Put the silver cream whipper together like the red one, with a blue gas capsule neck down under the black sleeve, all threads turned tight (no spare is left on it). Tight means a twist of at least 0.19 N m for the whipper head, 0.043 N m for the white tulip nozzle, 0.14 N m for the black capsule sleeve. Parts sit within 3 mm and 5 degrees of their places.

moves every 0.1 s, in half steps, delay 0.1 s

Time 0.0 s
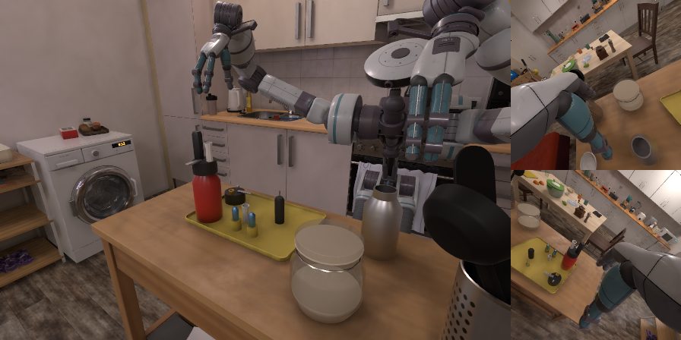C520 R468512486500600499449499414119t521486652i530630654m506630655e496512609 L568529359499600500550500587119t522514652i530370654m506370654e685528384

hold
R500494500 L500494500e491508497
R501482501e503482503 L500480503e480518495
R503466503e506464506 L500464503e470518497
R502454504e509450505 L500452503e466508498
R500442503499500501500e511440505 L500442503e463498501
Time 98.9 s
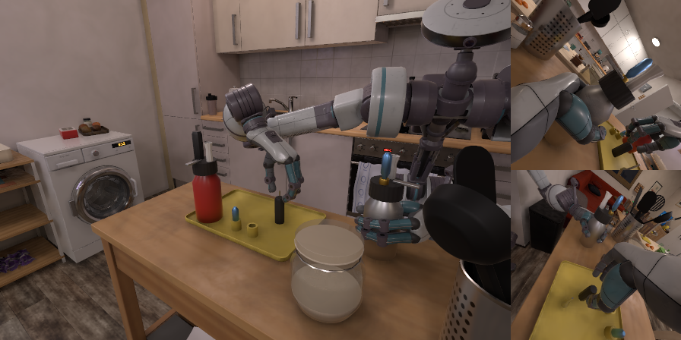C520 R514578415500600500563500423046t521525653i530591654m505591654e498565535 L559581383407507535535500594044t522478652i530411654m506418653e723625382

R500528500
R501520499
R500512500
hold
R499500499
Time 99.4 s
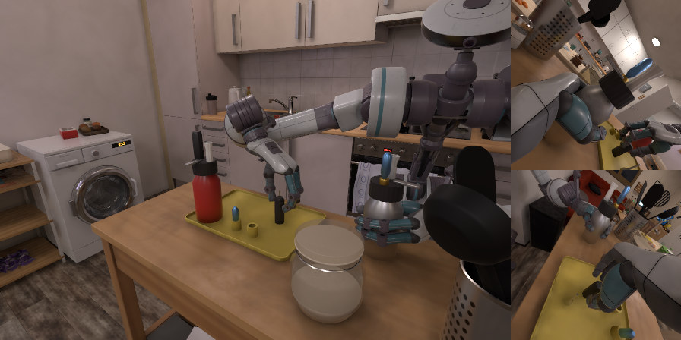C520 R514583415500600500563500423046t521525653i530591654m505591654e500569537 L559581383407507535535500594044t522478652i530411654m506418653e723625382

hold
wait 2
Rt500504500i500497500m500497500
Rt500505500i500495500m500495500
Rt500505500
Rt500504500i500495500m500495500
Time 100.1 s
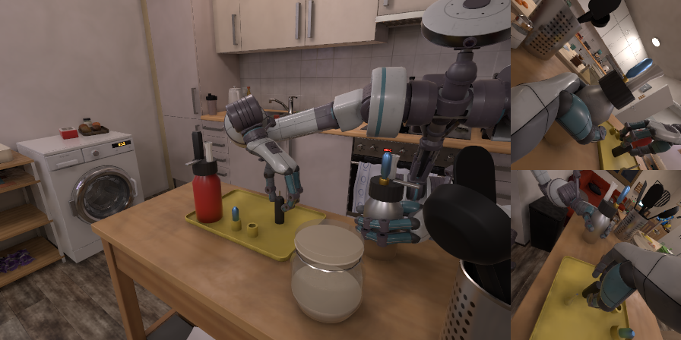C520 R514583415500600500563500423039t521529653i530587654m506588654e499569537 L559581383407507535535500594044t522478652i530411654m506418653e723625382

Rt500504500i500496500m500495500
Ri500496500
Rt500504500i500495500m500495500
Rt500504500m500495500
Rt500504500i500495500m500495500
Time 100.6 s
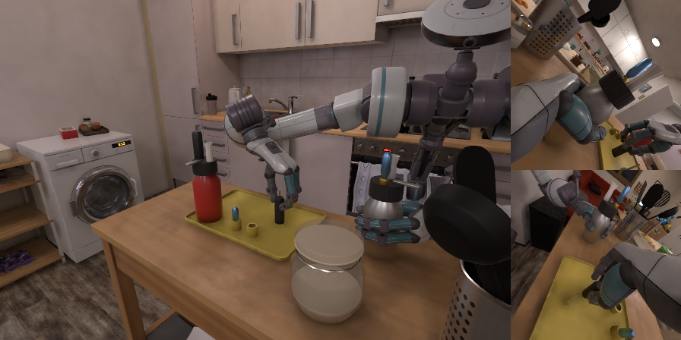C520 R514583415500600500563500423028t521533653i530582655m506582654e499569537 L559581383407507535535500594044t522478652i530411654m506418653e723625382

Rt500504500i500495500m500495500
Rt500504500i500495500m500495500
Rt500499500i500495500m500501500
Rt500505499i500498499m500499499
Rt501510497i500496498m501498498
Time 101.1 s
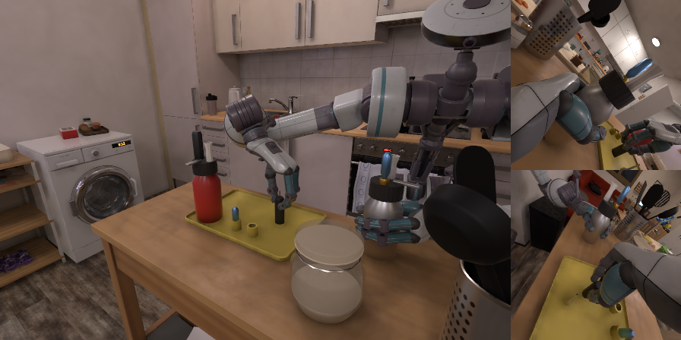C520 R514583415500600500563500423021t521535654i530575655m505577655e499569537 L559581383407507535535500594044t522478652i530411654m506418653e723625382

Rt501511497
hold
R500494500i499495498m500496499
R500482500
R500460500
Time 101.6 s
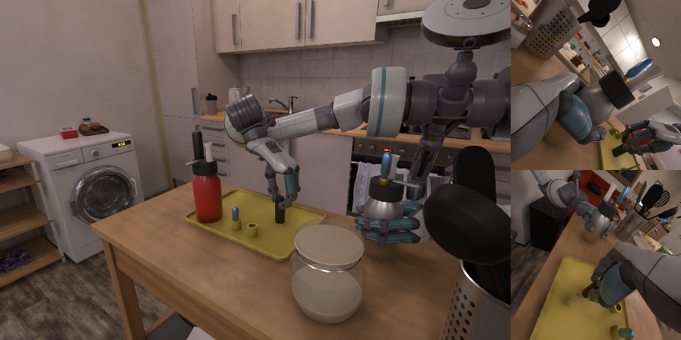C520 R514582415500600500563500423018t522538653i530576654m506577654e499569536 L559581383407507535535500594044t522478652i530411654m506418653e723625382

R500440497500498500500
R504416496500496500500
R507394493500494500500
R515380487500490500500
R524376481501488499500t500510498i500494499m500496499
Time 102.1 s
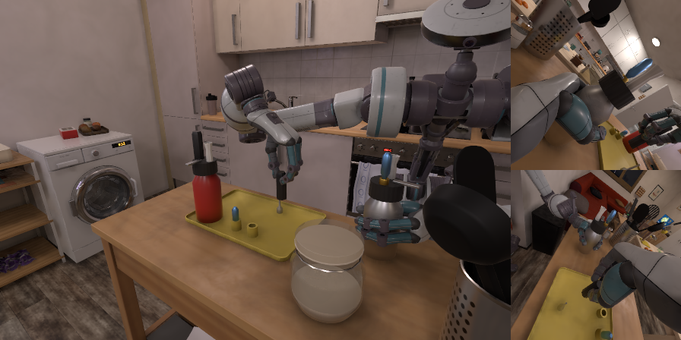C520 R515561414500600499566500425018t522538653i529576654m506577654e495559532 L559581383407507535535500594044t522478652i530411654m506418653e723625382

R535382472503486500500t501511497i500493498m500495498
R544388465500482500500t501512497i500492498
R558398456500480500500
R571410449499478499500e504340452
R582428440500476497500e513348440
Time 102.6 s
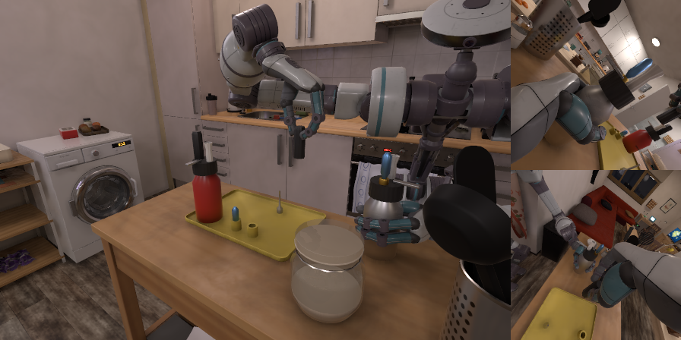C520 R527531406499600500577501436018t522538653i530575654m505577654e489521523 L559581383407507535535500594044t522478652i530411654m506418653e723625382

R589444433500472497500e519360425
R596458428500470500500
R598470425499470499500
R596484428499470499500
R587498434500468497500
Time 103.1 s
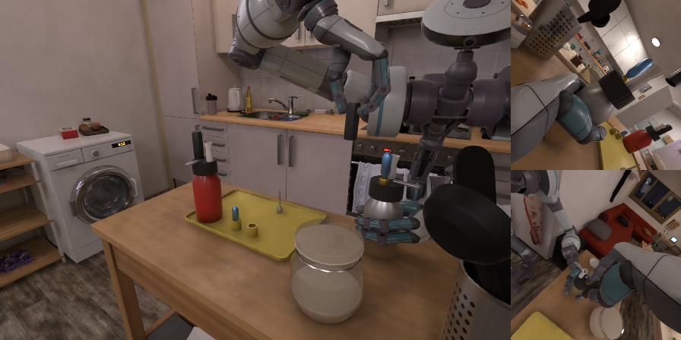C520 R552518388499600501591501458018t522538653i530575654m505577654e495484503 L559581383407507535535500594044t522478652i530411654m506418653e723625382

R568510449499472499500
R537520469499480499500
R514520488497488497500
R501512499
Rt500508498i500495499m501496499
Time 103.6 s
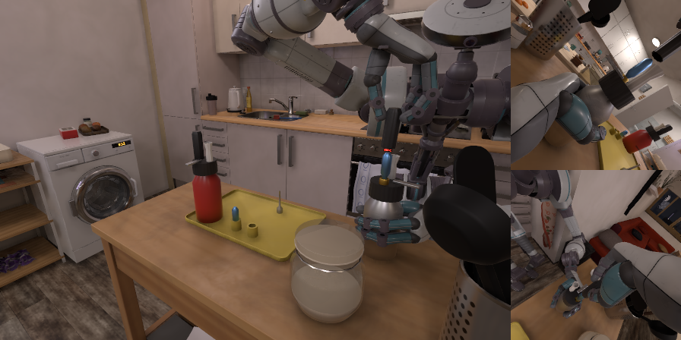C520 R564521378500600500597500476018t522538653i530575654m505577654e500473484 L559581383407507535535500594044t522479652i530411654m506418653e723625382

hold
hold
R499506499
R499514499
R499522499
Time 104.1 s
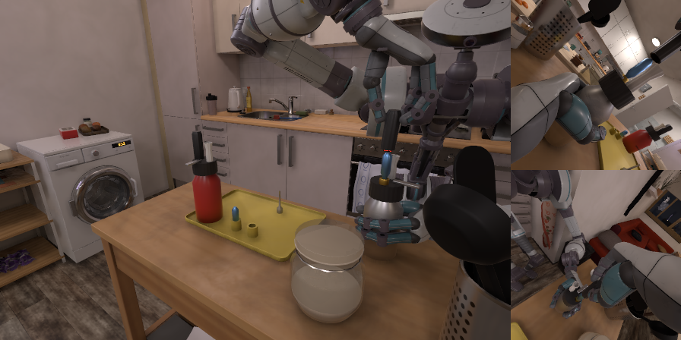C520 R564522378500600500597500476018t522538653i530575655m506577655e499474485 L559581383407507535535500594044t522479652i530411654m506418653e723625382

R500528500
R500540500
R499550499
R499552499
R499546499
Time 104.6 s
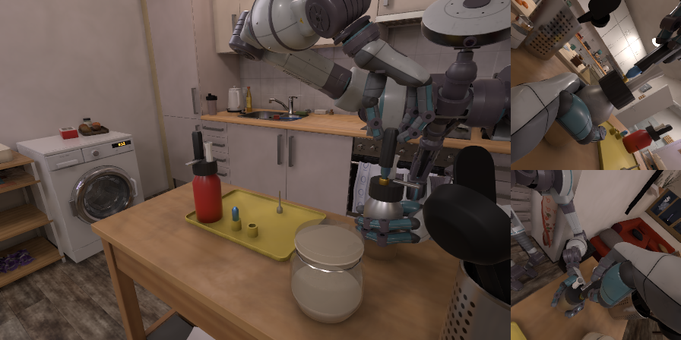C520 R564532378500600500597500476018t522538653i530575655m506577655e498477484 L559581383407507535535500594044t522479652i530411654m506418653e723625382

R500534500
R500524500
R500516500 Lt497485498
R499512499
hold
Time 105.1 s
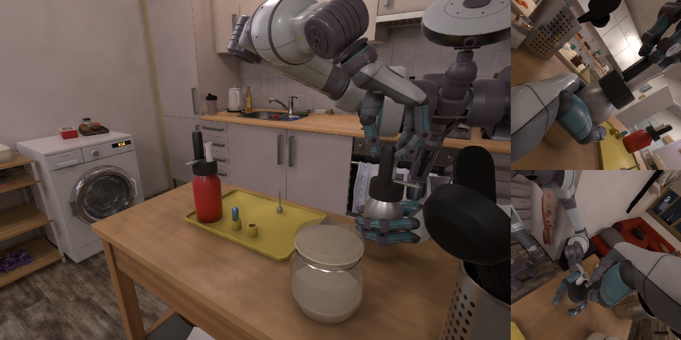C520 R564539378500600500597500476018t522537653i530575655m506576654e496480484 L559581383407507535535500594044t522478652i530411654m506418653e723625382

R500506500501502501500t501510497
R500506500501516501500t501511497i500494498m500495498
R500504500500534500500t501513497i500493498
R500504500500560500500
R499504499500582500500i499494498e516468567
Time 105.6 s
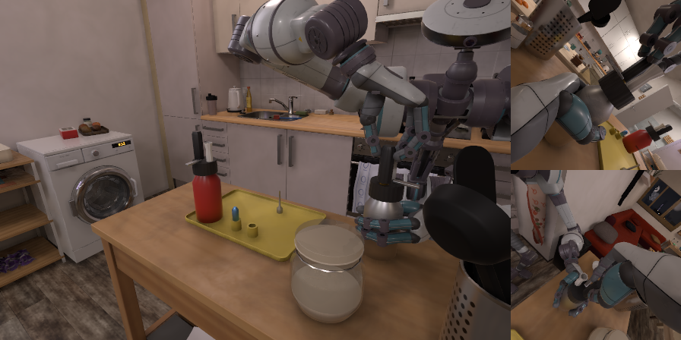C520 R564539378500600500592500460018t522537653i530574654m506576654e496480487 L559581383407507535535499594043t521478652i530411654m506418653e723625382

R501504499500588500500
R501506499499586501500
R500506497499580501500
R499504499499572501500e591378531
R497506500499566501500e599382517
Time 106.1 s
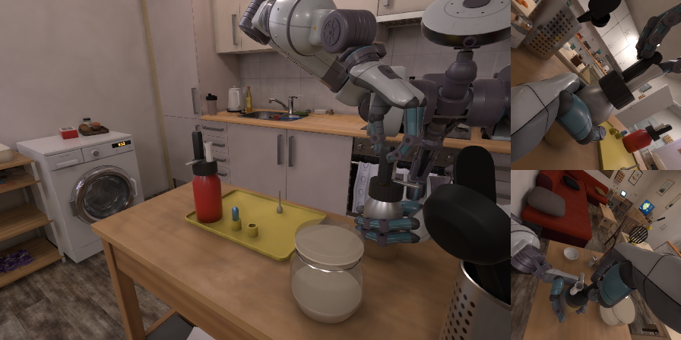C520 R565539378500600500540500408017t522538653i530575654m506576654e506464501 L559581383407507535535499593043t521478652i530411654m506418653e723624382

R497506500500564503500e586406505
R497506497501562501500e579422492
R496506499501564501500e569436483
R497506500500566503500e549454475
R499506499500572503500e524474460
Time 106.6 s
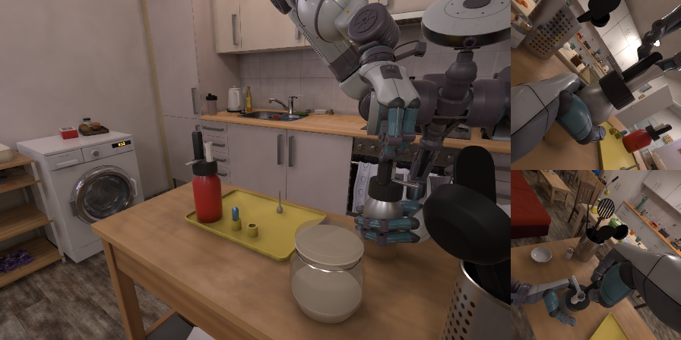C520 R565539377500600501484501401017t522538653i530575654m506576654e527441502 L559581383407507535536499593043t521478652i530411654m506418653e723625382

R497506497500580503500e508490439
R496508496501588501500e498500418 Lt499486498
R496508496501598501500e494508395
R496506496500606503500e491520376
R497506497502608504500e485536365
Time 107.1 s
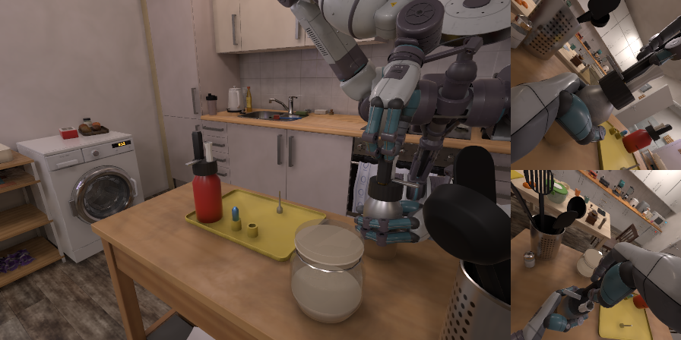C520 R565539377501600500419501441017t522538653i530575654m506576654e528439485 L559581383407507535535500594043t521478652i530411654m506418653e723625382

R496506499503608503500e478552363
R496506499504606501500e478558375
R496506502504598501500e503534401
R499506501504576501500e517512436
R500504503503550503500e513508460
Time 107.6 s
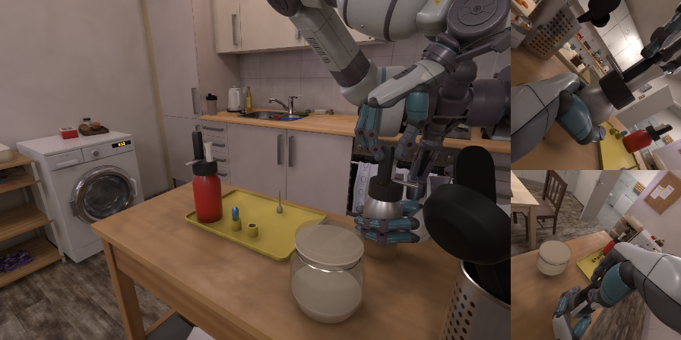C520 R564539376501600499404501529017t522538653i530575654m506576654e524449456 L559581383407508535535499594043t521478652i530412654m506418653e723625382

R499504501501524501500
hold
hold
hold
Rt501509498i500495499m500497499
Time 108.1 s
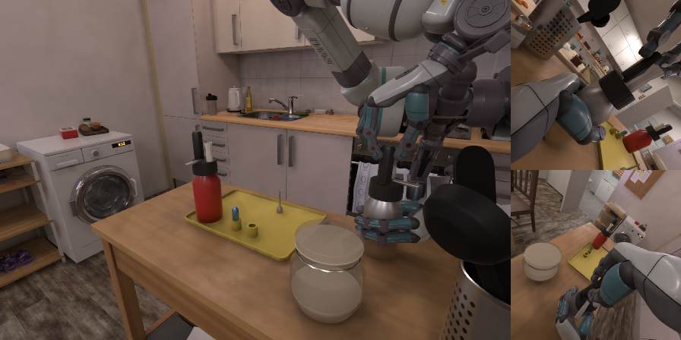C520 R564539377500600500410500543017t522538653i530575654m506576654e526450451 L559581383407507535535499594043t521478652i530411654m506418653e723625382

R499506501503498500500t500502500i500499500m500499500
R499506501503496500500t500499500i500501500m500501500
R500504500500492500500
R500504500500478500500t500500499i500501500m500501500
R500502500500460500500t500499500i500501500m500501500
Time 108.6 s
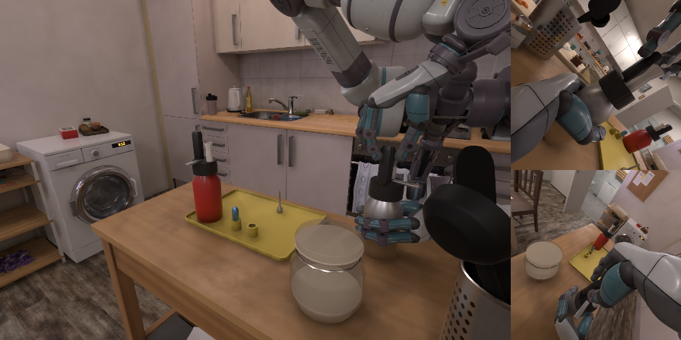C520 R564540377500600500409500540021t522536653i530576655m506577654e526451451 L559581383407507535535499594043t521478652i530411654m506418653e723625382

R500502500500430500500t499497500i500503500m500504500e459522541
R503500500499404499500t499494500i500509500m500507500
R501500501500390497500
R501498501500386497500t500498500i500505500m500504500e413572597 Lt500486499
R501498501497388497500
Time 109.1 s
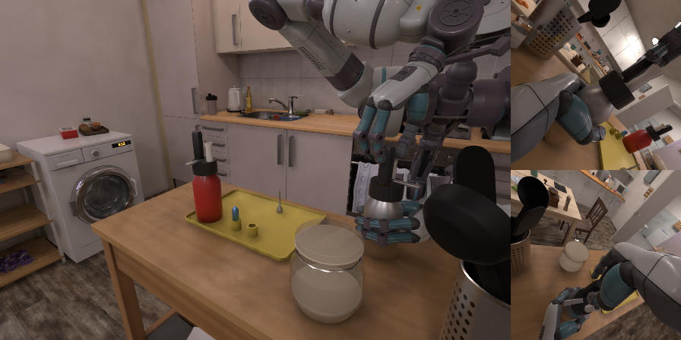C520 R564540377500600502406500465034t521530653i530585655m506584654e515457463 L559581383407507535535499594043t521478652i530411654m506418653e723625382

R501500501497392497500t500501500
R503500503497398497500e428604594
R503498503498402496500
R499500501498406496500
R499498501498412496500e465584555
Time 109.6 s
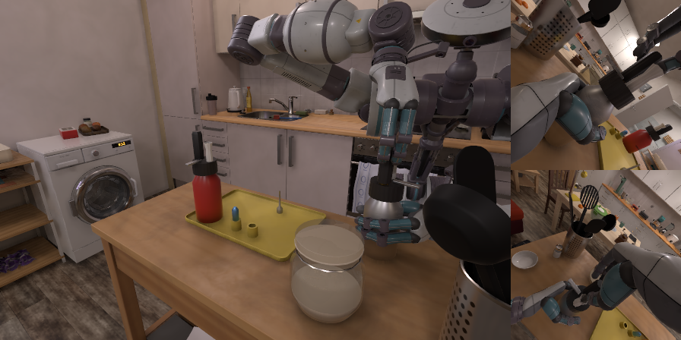C520 R565539377499600501473501404034t522531653i530585655m506585654e496480487 L559581383407507535535500594043t522478652i530411654m506418653e723625382

R499498501498416496500
R499500501498420496500
R497498500498422496500
R497500500500422497500e490534490
R497500500500420497500
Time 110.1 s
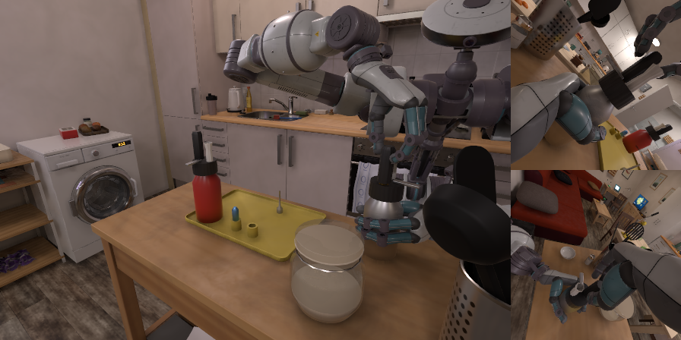C520 R565539378499600500545500411034t522531653i530585655m506585654e490495495 L559581383407507535535500594043t522478652i530411654m506418653e723625382

R497500500500418497500
R497498500501414499500
R497500500501412499500e502500433
R496502499503406497500
R494502497503396497500
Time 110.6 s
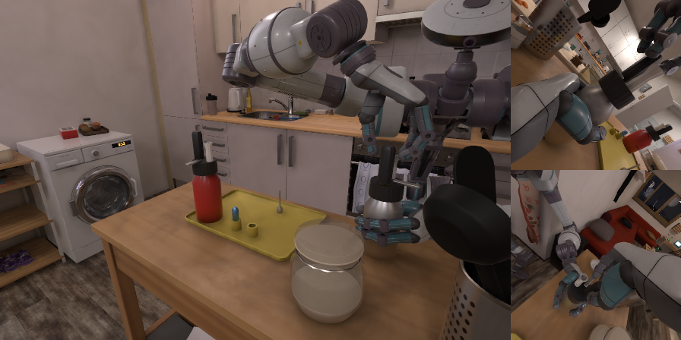C520 R565539379499600499594500467034t522531653i530585655m506585654e489499485 L559581383407507535535500594043t522478652i530411654m506418653e723625382

R494500497503390500500e521490388
R497498497503386500500
R496500496503384500500
R497500494503384500500
R497500494501388501500e540492400
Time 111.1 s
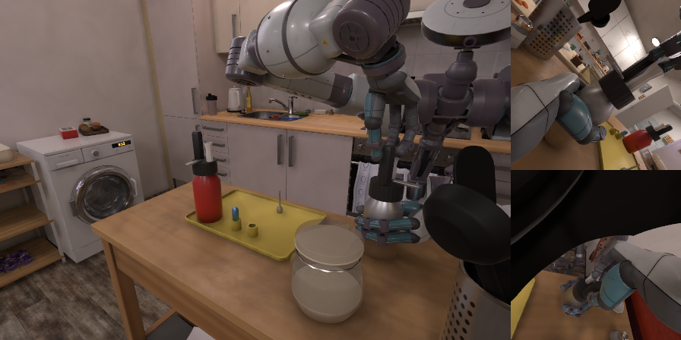C520 R563539378501600499578500562034t522531653i530585655m506585654e494496458 L559581383407507535535500594043t522478652i530411654m506418653e723625383

R498500496501394501500e542484415
R498500496503404503500e549438445
R498498496502414504500e560394472
R500496497500426503500e561388488
R499498499501440501500e551412496
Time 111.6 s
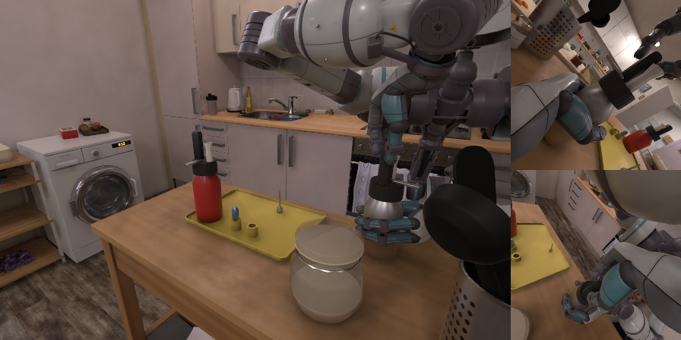C520 R563539377501600500503500600034t522531653i530585655m506585654e506485442 L559581383407507535535500594043t522478652i530411654m506418653e723625382

R499500499501454501500e535442498
R499500499500476503500
R499500499499492501500
hold
hold
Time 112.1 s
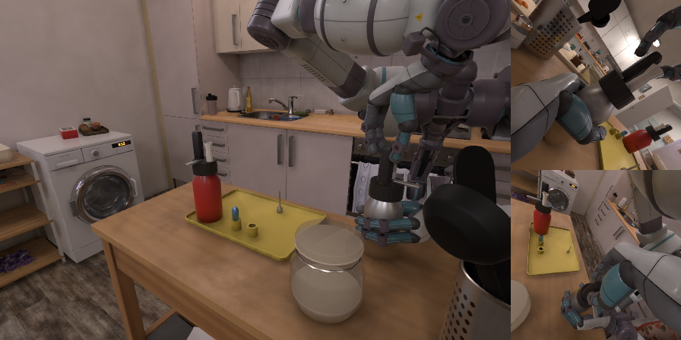C520 R563539377500600500476500597034t522531653i530585655m506585654e513472441 L559581383407507535535500594043t522478652i530411654m506418653e723625383

Rt500502500i500497500m500498500
Rt500505500i500495500m500495500 Lt498486498
Ri500495500
Rt500504500i500495500m500495500
Rt500499500i500495500m500495500
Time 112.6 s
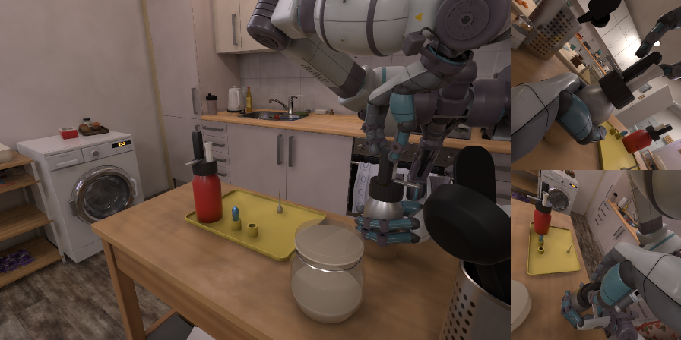C520 R563539377500600500476500597026t522535653i530580655m506581654e513472441 L559581383407507535535500594043t522478652i530411654m506418653e723625382

Ri500495500m500495500
Ri500495500m500495500
Ri500494500m501500500
Ri500494500m500501500
Rt500503499i500498499m500498499
